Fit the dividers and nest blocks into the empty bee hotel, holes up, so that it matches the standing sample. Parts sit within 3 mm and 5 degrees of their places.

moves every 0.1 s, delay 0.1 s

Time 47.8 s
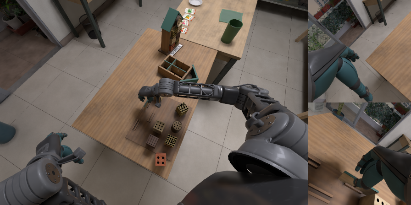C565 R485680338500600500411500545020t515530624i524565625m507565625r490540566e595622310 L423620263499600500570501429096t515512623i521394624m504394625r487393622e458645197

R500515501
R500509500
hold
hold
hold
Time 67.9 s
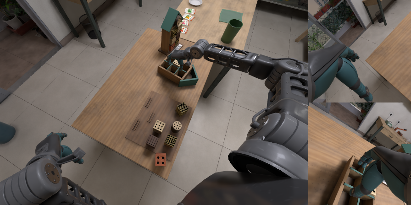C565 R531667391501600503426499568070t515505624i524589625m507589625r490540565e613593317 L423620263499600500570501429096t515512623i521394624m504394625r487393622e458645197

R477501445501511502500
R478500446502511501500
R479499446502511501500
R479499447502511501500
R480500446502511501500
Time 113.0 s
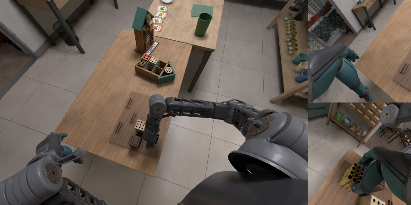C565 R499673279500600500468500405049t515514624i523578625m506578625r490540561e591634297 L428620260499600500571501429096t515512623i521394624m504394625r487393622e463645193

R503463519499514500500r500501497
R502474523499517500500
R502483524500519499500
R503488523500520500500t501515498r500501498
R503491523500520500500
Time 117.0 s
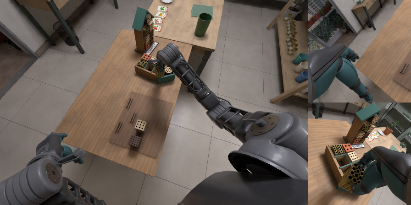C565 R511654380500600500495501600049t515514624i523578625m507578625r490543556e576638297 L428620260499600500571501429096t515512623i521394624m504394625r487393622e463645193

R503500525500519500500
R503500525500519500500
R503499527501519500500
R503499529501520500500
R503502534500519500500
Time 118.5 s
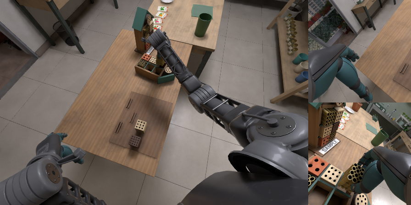C565 R515660407501600499548500588049t516514624i524578625m506578626r490543556e554628311 L428620259499600500571501429096t515512623i521394624m504394625r487393622e463645193

R501505500
R500507499
R500507500
R500506500
R500505500
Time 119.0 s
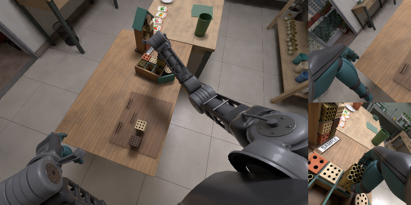C565 R515663407502600498547501588049t516514624i524578625m506578626r490543556e554628311 L428620260499600500571501429096t515512623i521394624m504394625r487393622e463645193

R500505500
R500505500t500515498
R500504500
R500504500
R500505500
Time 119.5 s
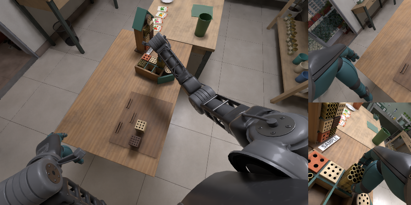C565 R515665407502600498547501588049t516514624i524578625m506578626r490543556e554629310 L428620260499600500571501429096t515512623i521394624m504394625r487393622e463645193

R500505500
R500503500
hold
hold
R499506500500500499500
R499512499
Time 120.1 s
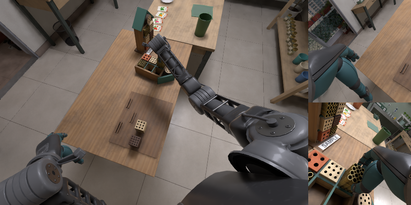C565 R515667407502600498547501588049t516514624i524578625m506578626r490543556e554629310 L428620260499600500571501429096t515512623i521394624m504394625r487393622e463645193

R499517499
R500518500
R500519500
R500518500
R500515500
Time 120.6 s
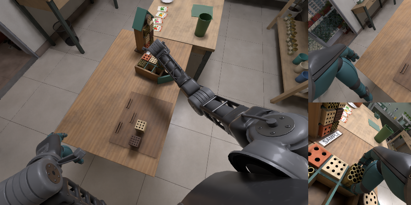C565 R515675406503600498547500588049t516514624i524578625m506578626r490543556e553630309 L428620260499600500571501429096t515512623i521394624m504394625r487393622e463645193

R500510500
R500506500
R500504500
R500503500
hold
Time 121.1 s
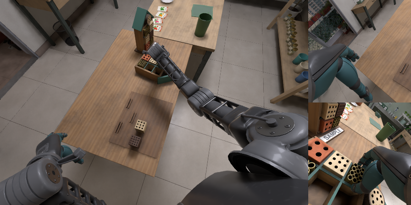C565 R515680406503600498547500588049t515514624i524578625m506578626r490543556e553630309 L428620260499600500571501429096t515512623i521394624m504394625r487393622e463645193

hold
Rt500512499i499494500m500495499
R500500500t500504500i500498500m500498500
Rt500499500i500501500m500501500
R501497500t500497500i500503500m500503500
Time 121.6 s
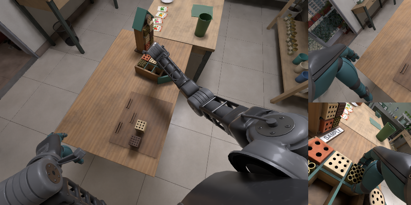C565 R515680406503600498547500588050t515513624i524578626m506579626r490543556e553630309 L428620260499600500571501429096t515512623i521394624m504394625r487393622e463645193

R501487499t500495500i500505500m500505500
R499476497500499500500t500490500i500510500m500510500r500498504
R494471484500496500500t500493500i500508500r500497506
R490474469500491500500t500496500m500505500r500498508e518514486
R488486458500486500500
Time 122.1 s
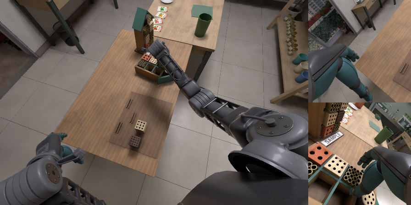C565 R514670402502600499544500590070t515504624i524589626m506589626r490540560e555631308 L428620260499600501571501429096t515512623i521394624m504394625r487393622e463645193

R488495457500482500500r500500504
R487500459500480500500
R487500461500480500500
R488500461500480500500m500500499r500500501
R488500460499480501500
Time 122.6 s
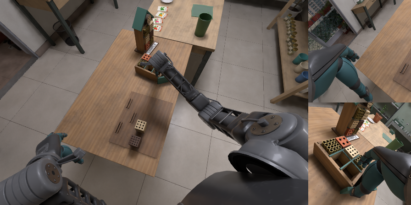C565 R507668382503600500513499599070t515504624i524589626m506589626r490540566e567639297 L428620260499600500571501429096t515512623i521394624m504394625r487393622e463645193

R488501460499481501500
R488501461500481500500
R488500461500480500500
R488500461499480500500
R488500461499481501500e521499491
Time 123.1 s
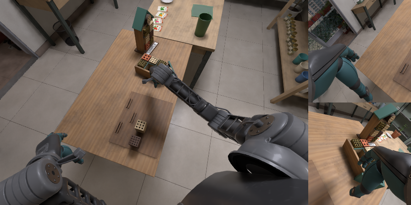C565 R501668361502600501478500597070t515504624i524589626m506589625r490540566e577643288 L428620260499600500571501429096t515512623i521394624m504394625r487393622e463645193

R488500461500481501500e520498493
R489500461500480500500
R489501461499480500500
R488500461499480501500
R488500461499481501500
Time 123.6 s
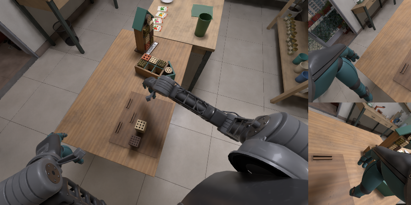C565 R495668341501600501445500584070t515504624i524589626m506589625r490540566e587642284 L428620260499600500571501429096t515512623i521394624m504394625r487393622e463645193

R488500461500481500500
R488500461500480500500
R488500461499480500500
R489500461499480500500
R488500461499481501500
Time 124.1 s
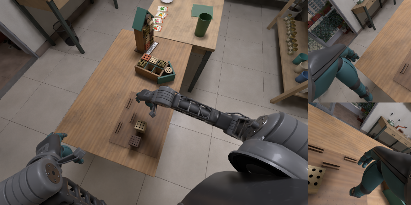C565 R488668321501600501420500560070t515504624i524589626m506589625r490540566e592641283 L428620260499600500571501429096t515512623i521394624m504394625r487393622e463645193

R488501460499481501500
R487501458500482500500
R487503458500485500500
R490510468499491500500
R494515481499496500500
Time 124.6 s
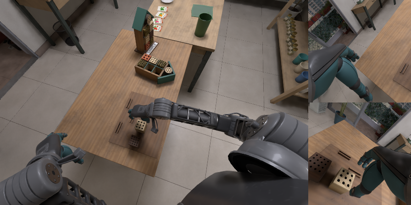C565 R482669300500600500406500533070t515504624i524589626m506589625r490540566e593640283 L428620260499600500571501429096t515512623i521394624m504394625r487393622e463645193

R498512493
hold
R500501500
hold
R500501500
R501507500
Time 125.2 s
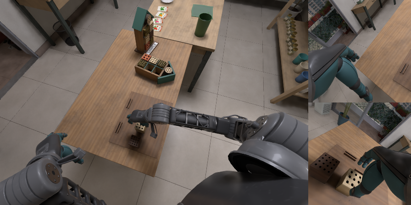C565 R481673297500600500405500531070t515504624i524589626m506589625r490540566e592641281 L428620260499600500571501429096t515512623i521394624m504394625r487393622e463645193

R501514500500501500500
R501518500
R500517500
R500510500
R500504500
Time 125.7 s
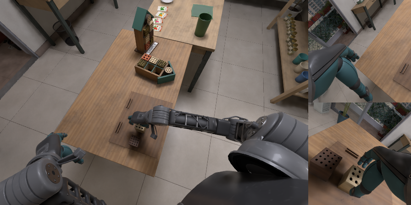C565 R481679297500600500405500532070t515504624i524589626m506589625r490540566e593641279 L428620260499600500571501429096t515512623i521394624m504394625r487393622e463645193

hold
hold
Rt500505500i500496500m500495500
hold
Ri500496500m500495500
Rt500504500i500496500m500495500
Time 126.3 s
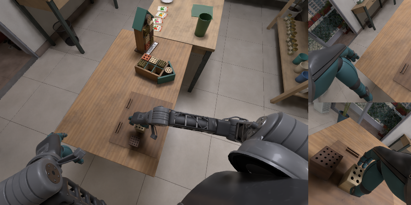C565 R481680297500600500405500532064t515508624i524586626m506585625r490540566e593641279 L428620260499600500571501429096t515512623i521394624m504394625r487393622e463645193

Rt500504500i500496500m500495500
Rt500504500i500496500m500495500
Rt500499500i500495500m500495500
Ri500495500m500495500
Ri500495500m500495500
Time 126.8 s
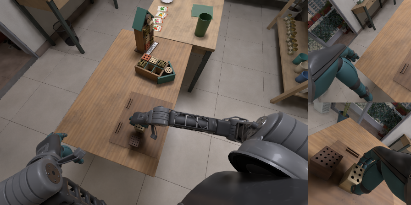C565 R481680297500600500405500532054t515511624i524580626m506579625r490540566e593641279 L428620260499600500571501429096t515512623i521394624m504394625r487393622e463645193

Ri500494500m500501500
Ri500494500
Rt500501500i500499500m501500500
Rt501508500i500498500m500496500r500500499
Rt501514499i499496499m500493499r500500497
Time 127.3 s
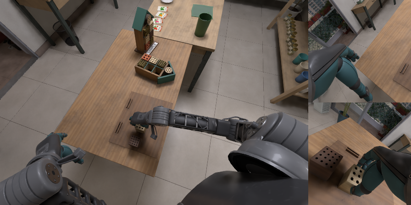C565 R481680297500600500405500532053t515508624i524574626m506578625r490540566e593641279 L428620260499600500571501429096t515512623i521394624m504394625r487393622e463645193

R500498500t501517498i499493498m500493498
R500489500i499492498r500500497
R500477501t501516498i499490498m500492498r500500497
R502464505
R503457512500501500500r500500497
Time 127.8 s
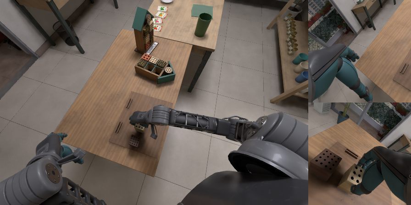C565 R481676297500600500405500532049t515511624i524575625m506575625r490540562e593641280 L428620259499600500571501429096t515512623i521394624m504394625r487393622e463645193

R506459525500502500500
R509466536500502500500r500501497
R512475544500502500500
R514483548501503500500
R514490550500503500500r500501498
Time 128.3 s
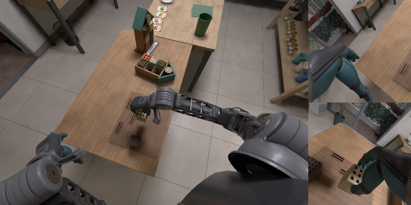C565 R485657311500600500406500535049t515511624i524575625m506575625r490541558e592638290 L428620260499600501571501429096t515512623i521394624m504394625r487393622e463645193

R513493551500503500500
R513496552500503500500
R514498552501503500500t500516499r500501499e502491512
R514499552501503500500
R514500552501503500500
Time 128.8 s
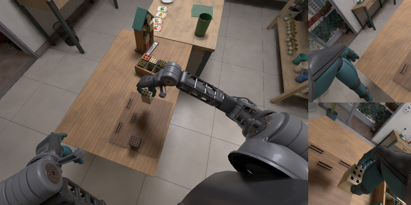C565 R492654337500600500408500539049t515511624i524575625m506575625r490542556e595632298 L428620260499600501571501429096t515512623i521394624m504394625r487393622e463645193

R514500552500503500500
R514500552500503500500
R514500552501503499500
R514499552501503499500
R514499552501503500500
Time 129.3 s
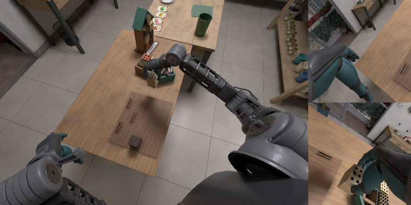C565 R500654364500600500410500544049t514511624i524574625m506574625r490543556e594627305 L428620259499600500571501429096t515512623i521394624m504394625r487393622e463645193

R513500552500503500500
R513503550500503500500
R512505545
R509511531501501500500
R505515516501501500500
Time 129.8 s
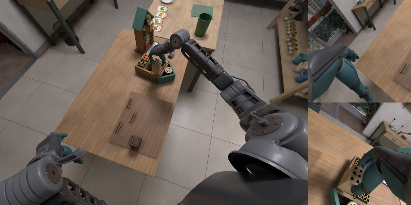C565 R507655389500600499412500548049t514511624i524574625m506574625r490543556e587622314 L428620260499600501571501429096t515512623i521394624m504394625r487393622e463645193

R501512505
R500505501t502517498i499492499
hold
hold
R497499500500500499500
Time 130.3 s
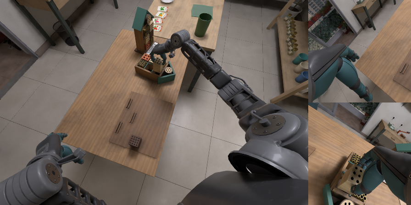C565 R508660394500600500413500549049t515511624i524574625m506575625r490543556e586622315 L428620260499600500571501429096t515512623i521394624m504394625r487393622e463645193

R494499501499500499500
R495501502499500499500
R498505501
R500507500
R500507500
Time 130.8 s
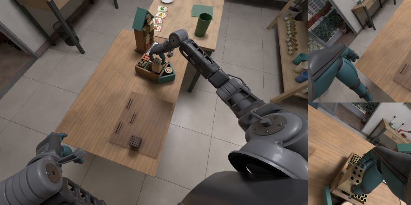C565 R506660394501600499413501549049t515511624i524575626m506575625r490543556e584622315 L428620260499600500571501429096t515512623i521394624m504394625r487393622e463645193

R500506501
R500505500
R500504500
R500504500
R500504500
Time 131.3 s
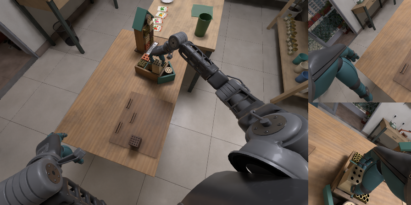C565 R506664394501600499413501549049t515511624i524575626m506575625r490543556e583623315 L428620259499600500571501429096t515512623i521394624m504394625r487393622e463645193

R500505500
R500505500
R500505500
hold
hold
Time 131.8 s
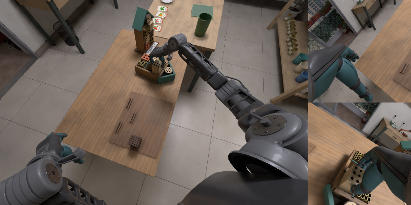C565 R506666394501600499413501549049t515511624i524575626m506575625r490543556e583623314 L428620260499600500571501429096t515512623i521394624m504394625r487393622e463645193

hold
R501505501
R501511501499500501500
R501517501
R500518501
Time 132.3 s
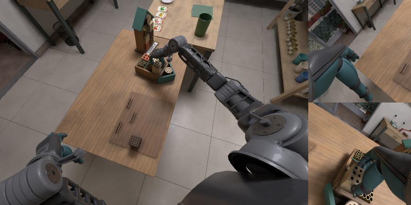C565 R507669394500600498413501548049t515511624i524575626m506575625r490543556e582624314 L428620260499600500571501429096t515512623i521394624m504394625r487393622e463645193

R500519500
R500517500
R500514500
R500510500
R500507500
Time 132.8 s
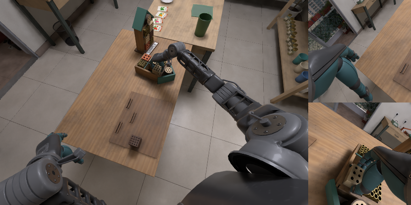C565 R507678394500600498413501548049t515511624i524575626m506575625r490543556e580626313 L428620260499600500571501429096t515512623i521394624m504394625r487393622e463645193

R500505500
hold
hold
R501502500t500513499i500494499m500495499
R501501500t500504500i500498500m500498500
Rt500499500i500501500m500501500
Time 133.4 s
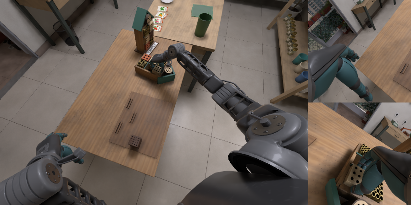C565 R507679394500600498412501548049t515510624i524574625m507574625r490543556e580626312 L428620260499600500571501429096t515512623i521394624m504394625r487393622e463645193

R500498500t500497500i500503500m500503500
R500489500t500496500i500506500m500506500
R499477497t500491500i500516500m500515500r500498504
R497472485t500494500i500512500m500512500r500497506
R492474470500499500500t500499500r500498508
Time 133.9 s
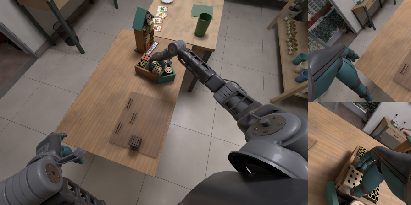C565 R506673393500600499413501549068t515503625i524585626m507585625r490541558e581625313 L428620260499600500571501429096t515512623i521394624m504394625r487393622e463645193

R489484455500498500500t500503500
R486494448499497500500r500500504e516512481
R486500446499497500500e513513479
R485500446500497500500r500500502
R486500447500497500500
